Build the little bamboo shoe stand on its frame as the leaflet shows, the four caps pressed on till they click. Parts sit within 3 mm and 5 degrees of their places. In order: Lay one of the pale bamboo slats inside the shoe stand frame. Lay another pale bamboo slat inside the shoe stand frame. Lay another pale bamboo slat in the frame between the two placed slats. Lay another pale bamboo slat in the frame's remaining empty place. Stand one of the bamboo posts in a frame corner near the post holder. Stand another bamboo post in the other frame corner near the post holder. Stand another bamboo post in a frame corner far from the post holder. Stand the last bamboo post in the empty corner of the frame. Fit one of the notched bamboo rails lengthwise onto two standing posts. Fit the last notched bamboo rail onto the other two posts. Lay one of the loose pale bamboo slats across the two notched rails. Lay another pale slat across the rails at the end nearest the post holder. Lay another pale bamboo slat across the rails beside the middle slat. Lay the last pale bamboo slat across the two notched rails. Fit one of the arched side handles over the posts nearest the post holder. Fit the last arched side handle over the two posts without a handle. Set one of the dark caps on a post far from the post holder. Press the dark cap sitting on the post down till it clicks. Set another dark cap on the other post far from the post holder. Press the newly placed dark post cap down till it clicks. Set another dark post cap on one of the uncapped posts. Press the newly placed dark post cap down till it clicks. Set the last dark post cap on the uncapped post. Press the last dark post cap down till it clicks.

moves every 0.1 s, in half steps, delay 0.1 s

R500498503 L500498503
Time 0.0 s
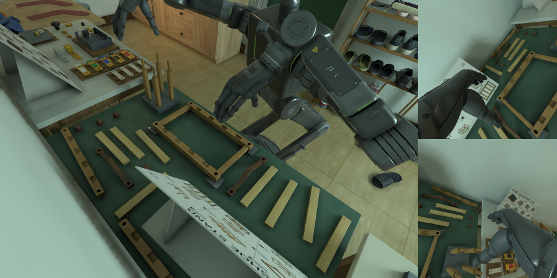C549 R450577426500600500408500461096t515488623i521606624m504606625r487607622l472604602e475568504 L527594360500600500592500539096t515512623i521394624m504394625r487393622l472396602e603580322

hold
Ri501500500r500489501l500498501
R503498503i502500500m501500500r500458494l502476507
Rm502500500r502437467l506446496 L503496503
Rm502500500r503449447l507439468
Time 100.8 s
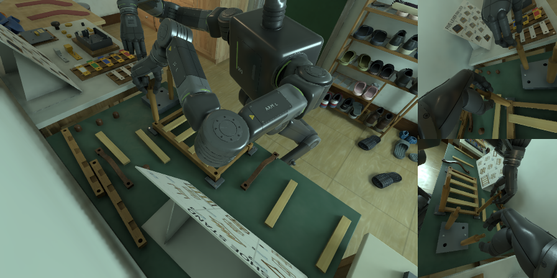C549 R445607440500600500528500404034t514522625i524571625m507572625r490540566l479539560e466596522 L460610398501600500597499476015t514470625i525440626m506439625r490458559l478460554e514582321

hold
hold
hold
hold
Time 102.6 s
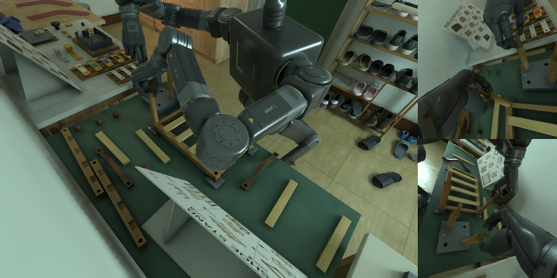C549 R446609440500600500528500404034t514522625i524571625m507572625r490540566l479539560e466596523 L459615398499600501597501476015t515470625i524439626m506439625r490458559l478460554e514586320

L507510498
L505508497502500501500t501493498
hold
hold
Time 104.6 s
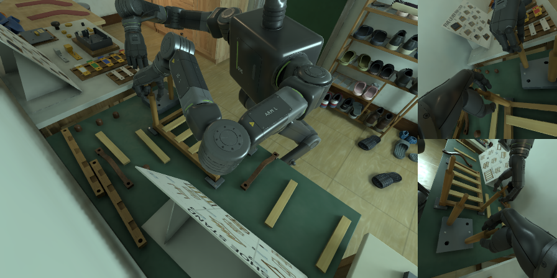C549 R445619440499600500528500404017t515530625i524562626m507561626r490540566l479539560e469599525 L460617397498600501597502476034t515478625i524429625m506429625r490460565l478460558e515588319

Rt500509498l501500497 Ll500501501
Rt501507498r500500497
Ri499496499m499497499r500500497l501501498
hold
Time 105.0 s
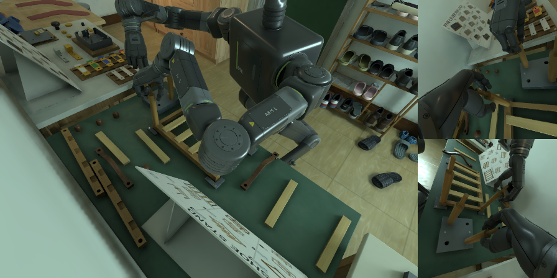C549 R445619440499600500528500404016t515532625i524563626m507563626r490540563l479539557e469599525 L460617397498600501597502476034t515478625i524429625m506429625r490460566l478461559e515588319

Ll501500500
Rr500501498l500501498
Ri500495499
R504496498
hold
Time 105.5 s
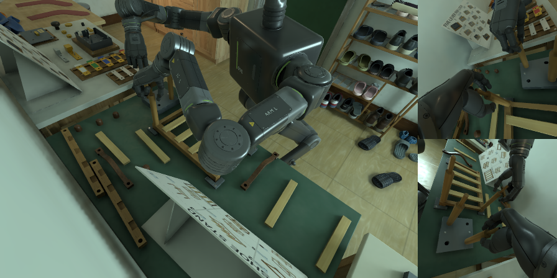C549 R445619440499600500528500404015t515532625i524562626m506562626r490541559l479541554e469599525 L460617397498600501597502476034t515478625i524429625m506429625r490459567l479461559e515588319

hold
hold
Re500490503
R501498498e501474508
Re503464513
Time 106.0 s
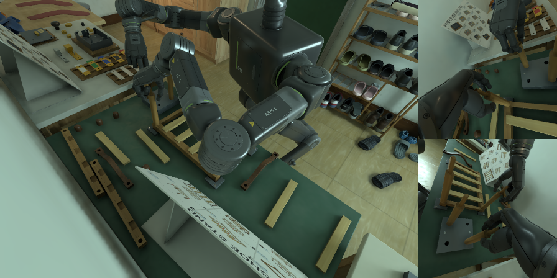C549 R446619440499600500528500404015t515532625i524562626m506562626r491541559l479541554e469597526 L460617397498600501597502476034t515478625i524429625m506429625r490459567l479461559e515588319

Re503464513
Re504466511
Re504468508
Re505468509
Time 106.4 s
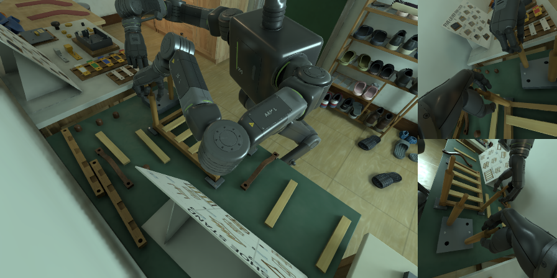C549 R445619440499600500528500404015t515532625i524562626m506562626r491541559l479541554e470590528 L460617397498600501597503476034t515478625i524429625m506429625r490459567l479461559e515588319

Re502474504
hold
hold
hold
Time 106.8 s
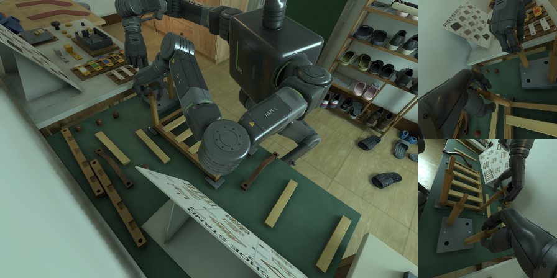C549 R445619440499600500528500404015t515532625i524562626m506562626r491541559l479541554e470587529 L460617397498600502597502476034t515478625i524429625m506429625r490459567l479461559e515588319

R503488500 L503488500m500499500
R503478500 L501478498
R503470500 L501468493500498500500
R504466498 L497466485500496500500
R509464492 L489476466500490500500
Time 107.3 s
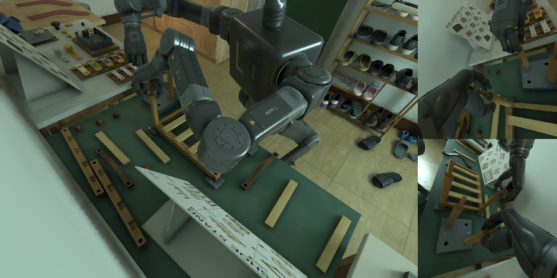C549 R445616440499600500528500404015t515532625i524562626m506562626r491541559l479541554e470586528 L460613397498600501597502477035t515478625i524429625m506428625r490459567l479461559e515585319

R516462480 L483492445500486500500
R534466461 L477506420500482500500e533502465
R550470440 L476514406500480500500
R564474423e469484459 L476514396499476502500
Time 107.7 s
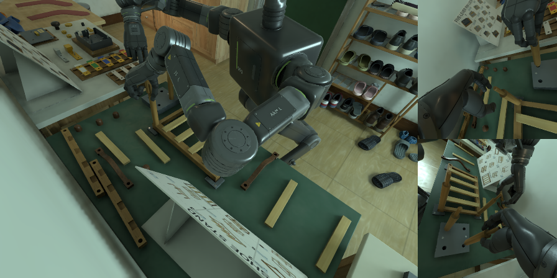C549 R450609435499600500528500404015t515532625i525562626m506562626r491541559l479541554e466584524 L456612385498600501599502487035t515478625i524429625m506428625r490459567l479461559e521585313

R571478416500500497500e463482444 L480516394500476500500
R573480412e460482435 L484514392500476500500
R574482411e461480427 L488510390500476500500
R574484411 L494506390500476500500
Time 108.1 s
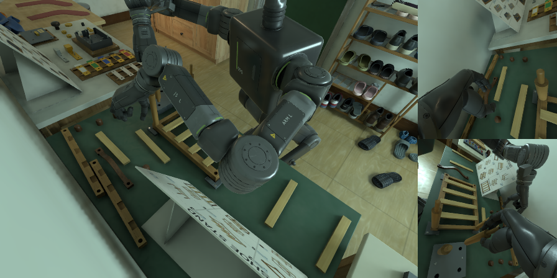C549 R463605418500600500528500404015t515532625i525562626m506562626r491541559l479541554e458580511 L451616363498600501600502503035t515478625i524429625m506428625r490459567l479461559e530587306

R574484411 L499502389500476500500
R571484411 L505502389498476499500
R570484410 L508500391498476499500
R568486409e482468395 L511498394500476500500e544496477
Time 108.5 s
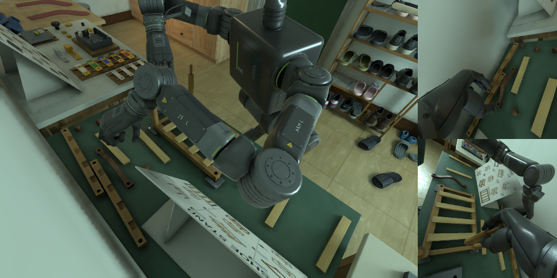C549 R477602400500600500528500404015t515532625i525562626m506562626r491541559l479541554e452575492 L451616341499600501598501520035t515478625i524429625m506428625r490459567l479461559e540588300

R568488409t500507498i498495498r499501499e491466393 L512496402500478500500e542494480
R567488410e498468393 L511494416499482502500e533494485
R567490410e505472391 L509496435499486502500
R567496410498500499500e513478388 L507498457498490499500
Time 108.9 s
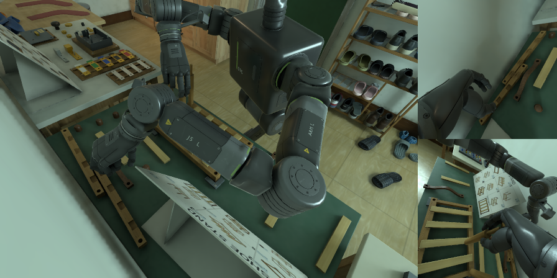C549 R491600381500600500528500404015t514532624i524562626m506562626r490542559l479541554e451568470 L453616322498600501594501534035t515478625i524429625m506428625r490459567l479461559e547587296

R566498409e521478391 L504498475498494499500
R564506408 L503496490
R564512411
R561522415
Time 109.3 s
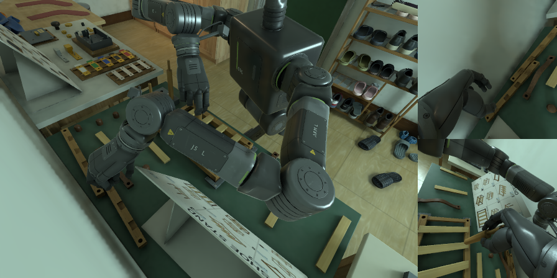C549 R504601362501600501528500404015t514532624i523562626m506562626r490542559l479541554e456565448 L454616316499600500593501537035t515478625i524429625m506428625r490459567l479461559e548587296

R555528421e538500415
R544532435498500499500e536486436
R536528449e532484451
R522522469e522494466
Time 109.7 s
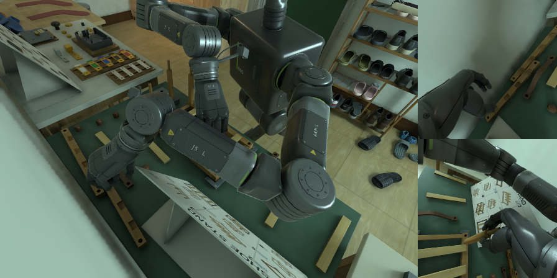C549 R514607346501600501528500404015t514532624i523562626m506562626r490542559l479541554e464563434 L454616316499600500593501537035t515478625i524429625m506428625r490459567l479461559e548587296

R514514483
R505506494
R503500500
hold
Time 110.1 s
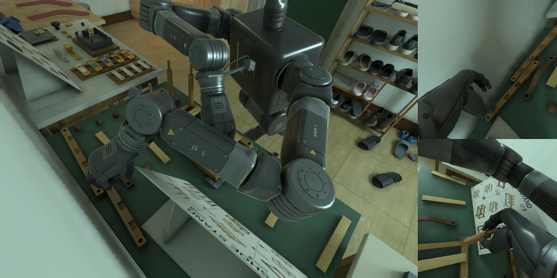C549 R517610342501600500528500404015t514532624i523562626m506562626r490542559l479541554e465563431 L454616317499600500593501537035t515478625i524429625m506428625r490459567l479461559e548587296

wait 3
L500498503
hold
Rt501507499
Rm500497498
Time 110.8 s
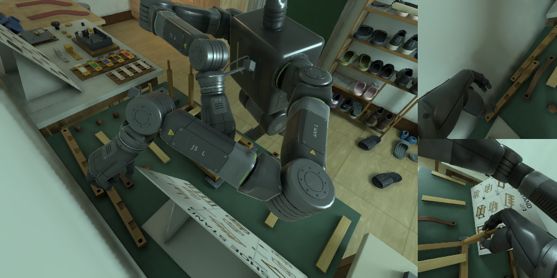C549 R517610342501600500528500404015t514532624i523562626m506562626r490542559l479541554e465563431 L454616317499600500593501537035t515478625i524429625m506428625r490459567l479461559e548587296

hold
hold
hold
R499498504 L501496506
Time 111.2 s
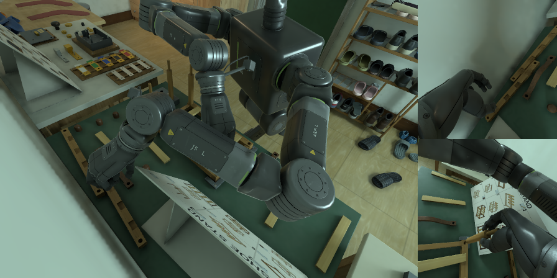C549 R517610342501600500528500404015t514531625i523562625m506562625r490542559l479541554e465563431 L454616317499600500593501537035t515478625i524429625m506428625r490459567l479461559e548587296

R499498507
hold
hold
hold
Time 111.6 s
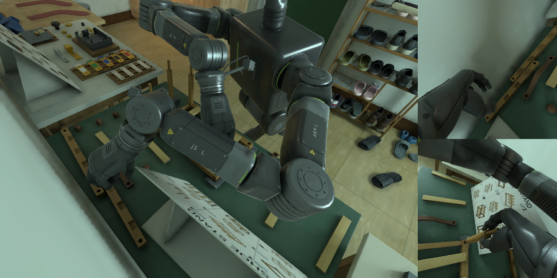C549 R517610343501600500528500404015t514531625i523562625m506562625r490542559l479541554e465563432 L453616317499600500593501537035t515478625i524429625m506428625r490459567l479461559e548587296

hold
R501500506
R501502511
R503504513
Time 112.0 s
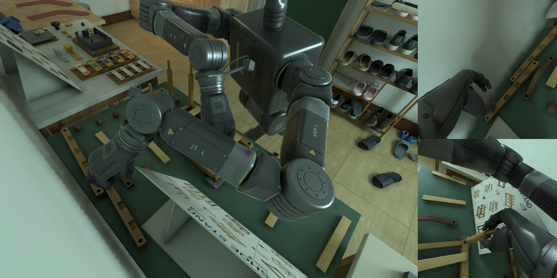C549 R517610344501600500528500404015t514531625i523562625m506562625r490542559l479541554e464563432 L454616317499600500593501537035t515478625i524429625m506428625r490459567l479461559e548587296

R502502510
R501502506
R500504503
R500508503
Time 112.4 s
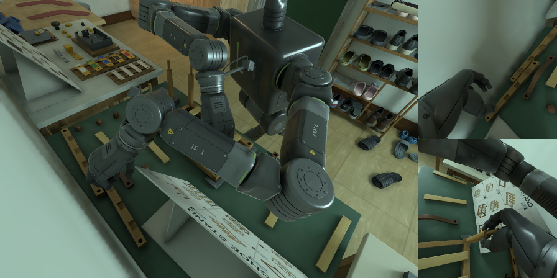C549 R517611345501600500528500404015t514531625i523562625m506562625r490542559l479541554e464564433 L454616317499600500593501537035t515478625i524429625m506428625r490459567l479461559e548587296

R502508501
R503508500502502501500
R504508498
R501510498503500500500
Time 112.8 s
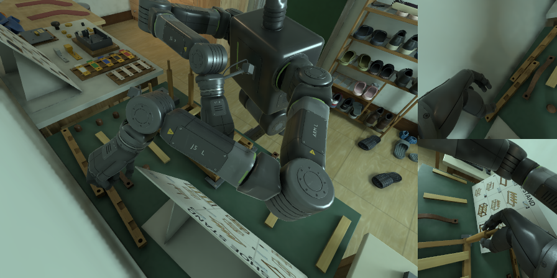C549 R517614344501600501527501404015t514531625i523562625m506562625r490542559l479541554e464564432 L454616317499600500593501537035t515478625i524429625m506428625r490459567l479461559e548587296

R501510498503500500500
R501510498
R503508500502500501500
R502508501502500501500
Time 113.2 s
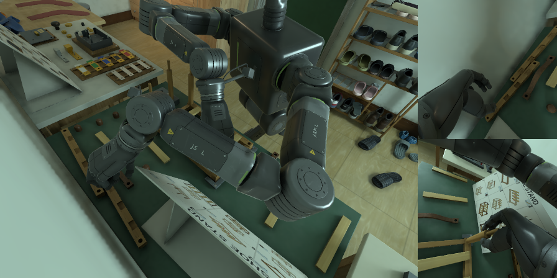C549 R517616343501600503527502404015t514531625i523562625m506562625r490542559l479541554e465566430 L454616317499600500593501537035t515478625i524429625m506428625r490459567l479461559e548587296

R502506501
hold
Ri500496499m501498500
hold
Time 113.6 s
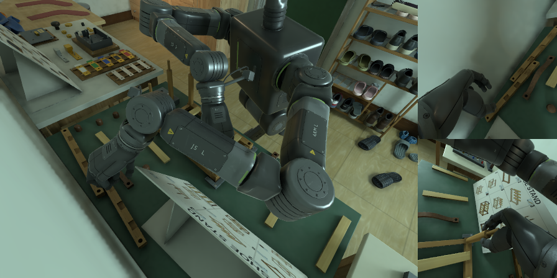C549 R517617343501600503527503404015t514531625i524562625m506562625r490542559l479541554e465566430 L454616317499600500593501537035t515478625i524429625m506428625r490459567l479461559e548587296

hold
R500496503t500504499i499498499m500499499
Rt499500500i499500500m499500500
Rt500499500i499501500m499501500
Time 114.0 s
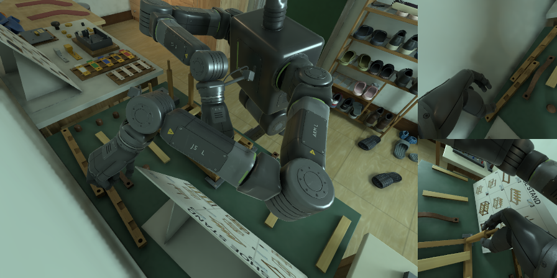C549 R517617343501600503527503404016t514531625i524562626m506563625r490542559l479541554e465566430 L454616317499600500593501537035t515478625i524429625m506428625r490459567l479461559e548587296

Rt500498500i500501500m500501500
Rt500498500i500502500m500502500
R502494504t500497500i500503500m500503500
R502486504t501492500i500508500m500509500r500500502l500500502
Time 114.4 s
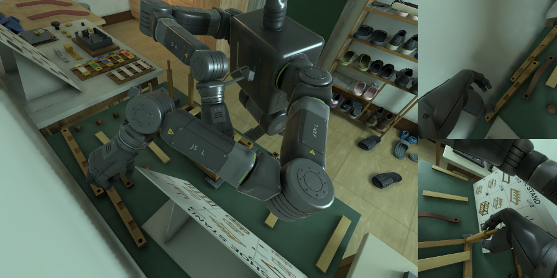C549 R517617343501600503527503404021t514528625i523565626m506565625r490542559l479541554e465566430 L454616317499600500593501537035t515478625i524429625m506428625r490459567l479461559e548587296

R500474503t501493499m500507500r500499505l500499504
R500456503
R500438503t500499499r500499504l501498503e511456506
R497418510r500500502l501499502e512438514
